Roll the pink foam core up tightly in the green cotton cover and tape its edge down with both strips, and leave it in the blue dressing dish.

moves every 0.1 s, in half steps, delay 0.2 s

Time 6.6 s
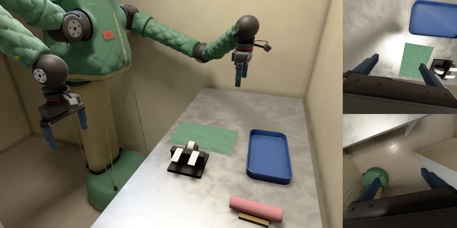C528 R412594402500600500453500412110e324453436 L568582481500600500453500412110e541575595

R492498493498500499500e487534483
R493498492e482538483
R493498492499498497500e482540483
R494500490499498497500e479542484
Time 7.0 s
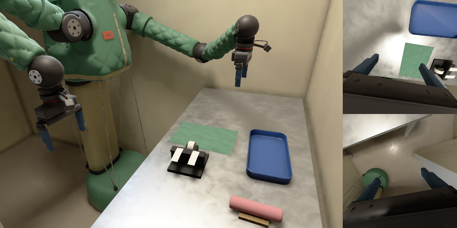C528 R411594400502600500453500412110e319456436 L568582481500600500453500412110e541575595

R492500491499498497500e478546483
R492502491498498496500e478550483
R494502490e476552482
R496504491499498497500e477558480
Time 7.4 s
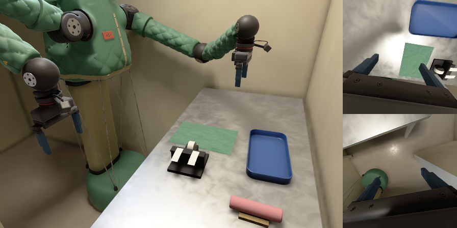C528 R409595397504600499454501411110e313461435 L568582481500600500453500412110e541575595

R498504487499498497500e477562480
R500506488498498496500e477566480
R502508489498498496500e480566479
R503508490499496497500e482568478
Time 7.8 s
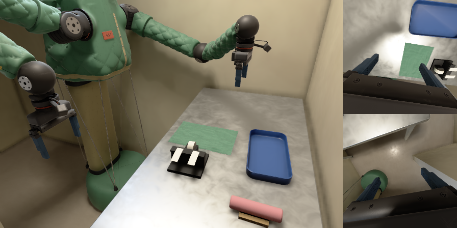C528 R409596394506600499455501411110e307469434 L568582481500600500453500412110e541575595

R506508490499496497500e485572478
R509510492498496496500e485576478
R512512491498494496500e491580476
R517512491498494496500e495578476
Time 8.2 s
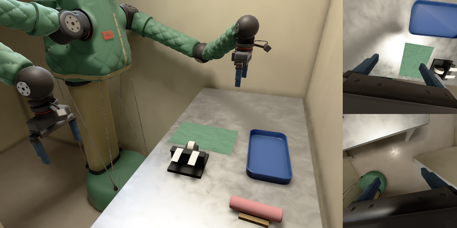C528 R410599392509600498457502410110e302480432 L568582481500600500453500412110e541575595

R521512491498494496500e501580475
R525510493497494498500e503580474
R529508494497492498500e508580474
R532508493497492498500e512578475
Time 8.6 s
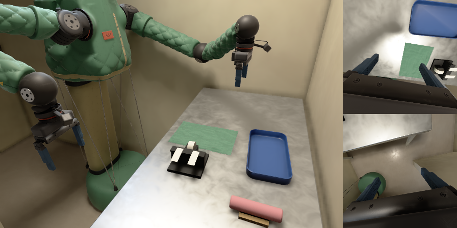C528 R414602389511599497462502408110e299492430 L568582481500600500453500412110e541575595

R536508493497492498500e518578473
R541506496497492498500e526576471
R546504496495490497500e533574471
R546502496495490497500e534570473
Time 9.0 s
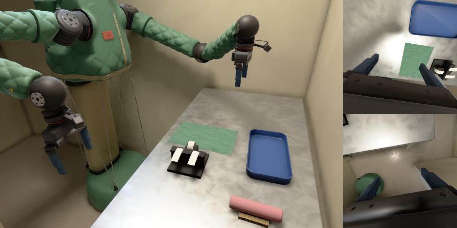C528 R422605387513599496467500405110e299505426 L568582481500600500453500412110e541575595

R548498497494490499500e538564474
R552496498494492499500e542562471
R553494500496492500500e547558474
R553492500496494500500
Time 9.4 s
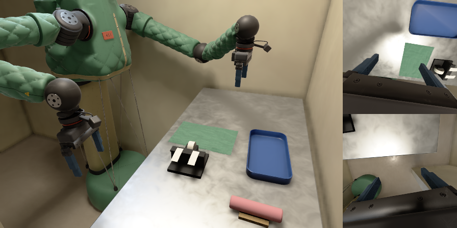C528 R432606386515599493474497403110e304517422 L568582481500600500453500412110e541575595

R550492501497496501500
R547488502
R542488503500500500500e550532478 Le496492486
R536490505502502501500e549526480
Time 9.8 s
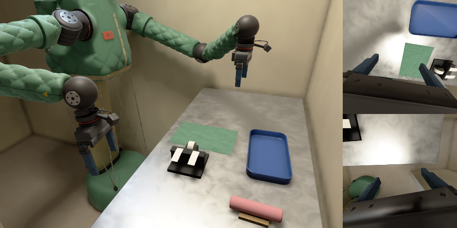C528 R444605385515599492478495403110e312526418 L568582481500600500453500412110e541575595

R540486507503504502500e554524478
R539486509504506505500e560522477
R531486506504508505500e552518482
R526488508505508503500e544510484
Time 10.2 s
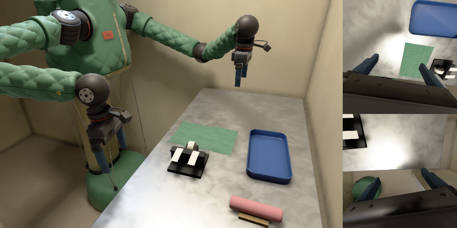C528 R452603386513599493476497403110e319531415 L568582481500600500453500412110e541575595

R523488509505508503500e543508486
R522482506504506505500e546504485
R521482508504506505500e545506487
R519482507502508504500e545502487
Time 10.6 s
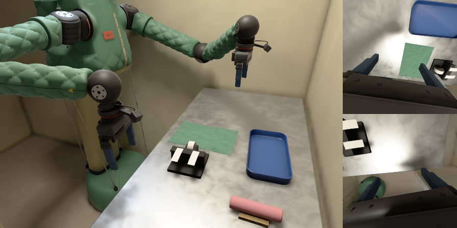C528 R458601387510599496471499404110e326532412 L568582481500600500453500412110e541575595

R520482505502508504500e542498487
R519480504502506504500e544500488
R518480506502504504500e541498489
R515482506502504504500e538494490
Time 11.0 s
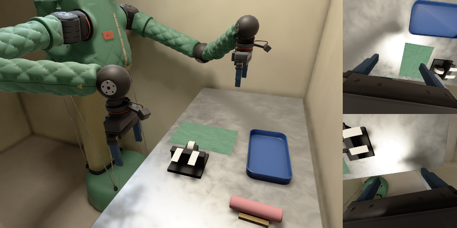C528 R462598387507600498466501406110e332531410 L568582481500600500453500412110e541575595

R514480504500506504500e538492490
R512480503500506504500
R511480504501504503500
R510482503501504503500
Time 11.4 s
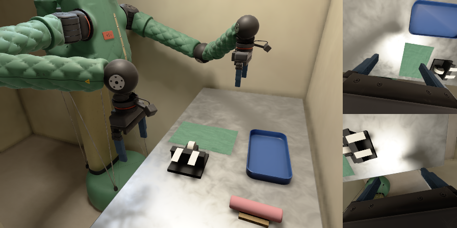C528 R465595388504600499462501407110e337529409 L568582481500600500453500412110e541575595

R510484503501504503500e533490491
R507484504
R505484503499502502500
R505488503499502502500
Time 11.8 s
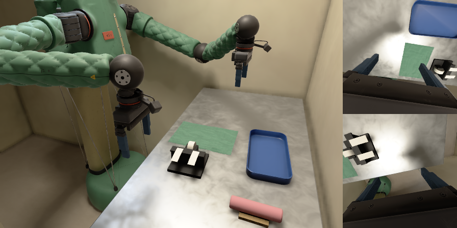C528 R468592388502600500460501408110e341528408 L568582481500600500453500412110e541575595

R505488503501502503500
R503490502
R501492503500502500500
Re519496495
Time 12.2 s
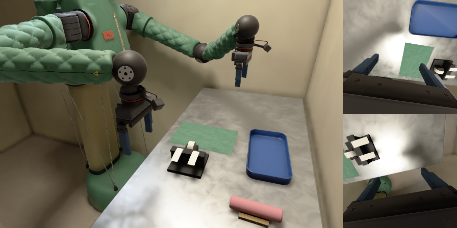C528 R469590388500600500458500409110e343527407 L568582481500600500453500412110e541575595

hold
hold
hold
R501496503
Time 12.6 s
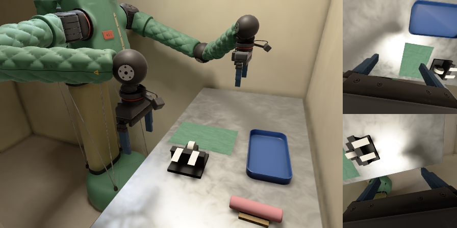C528 R469589388500600500458500409110e343526407 L568582481500600500453500412110e541575595

hold
hold
R498494503
R499492506
R499492506
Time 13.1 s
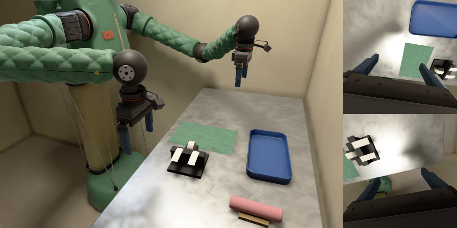C528 R469590388500600500458500409110e343526407 L568582481500600500453500412110e541575595

hold
hold
R503498502500500500460 L499496502
R521504496500500500460 L498494487502500501500e501474475
R543510490500500500460 L496490470503500502500e505448464
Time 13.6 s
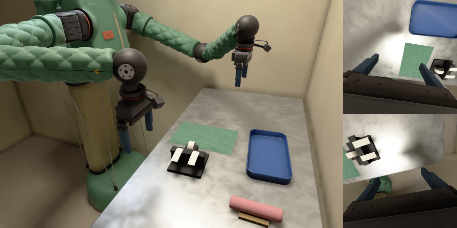C528 R469589388500600500458500409110e343526407 L568582481500600500453500412110e541575595

R567520483499500502469 L499482453504500505500e504422449
R584526479 L500472444506500506500e499404435
R592528477 L500456444506500506500e494394427
R589528478 L501446454506500506500e489392431
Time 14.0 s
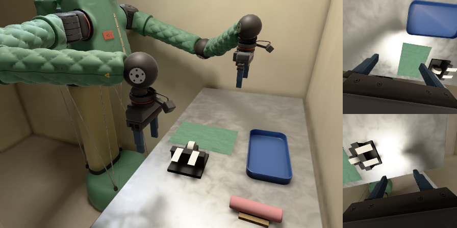C528 R478592385500600500458500409070e353527406 L568581475498600503453502412110e543566591

R588524479 L503430467504500505500e488388440
R588524479e617514505 L507422481502500504500e486394448
R591524479e623516511 L508420491502500504500e483394453
R594524478e626522517 L507420495502500504500e481398457
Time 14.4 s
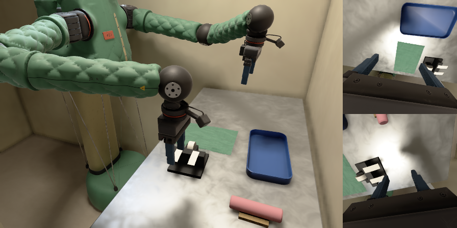C528 R498599380499600501458500409060e373528405 L569570464494599508453505412110e543543581

R592528477e630526522 L510420499503500502500e475402456
R590530476e631530529 L510420499503500502500e466422451
R588526475e631530536 L508420498502500504500e460442442
R590526476e640534546 L505422496504500505500e449450436
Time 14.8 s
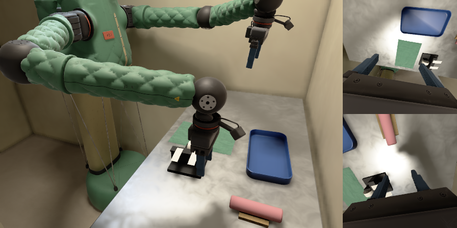C528 R518605374499600501458500409060e396531408 L571554462491599511453506412110e542521577

R589526478e644536558 L505424499
R585526480e652538569 L504428500503500502500
R569518484 L505446503503500502500
R550512490 L501460503
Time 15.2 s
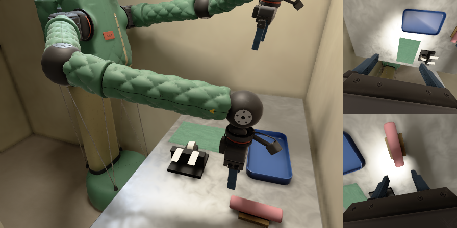C528 R537612368499600501458500409060e420535415 L573538460489598514453507412110e537509571

R524504495 L497480505
L495490504500500500500
hold
R496496502
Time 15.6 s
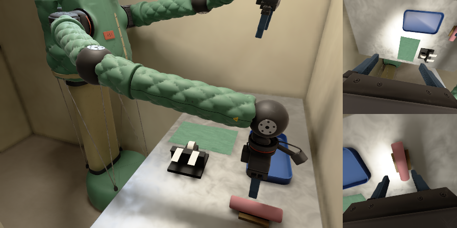C528 R549616365499600501458500409060e436539423 L575529460488598515453508412110e533503568

R499500502
R500514500498498499500
R502532497500496500500
R501546494500496500500
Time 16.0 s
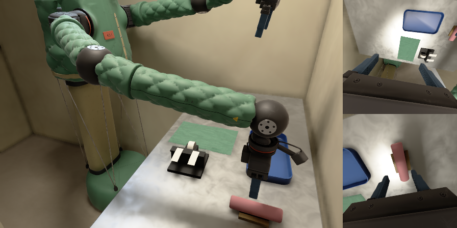C528 R549616365500600500458500409060e436539423 L574529460488598516453508412110e533503567

R499550497
R497544498
R496538502
R494530503
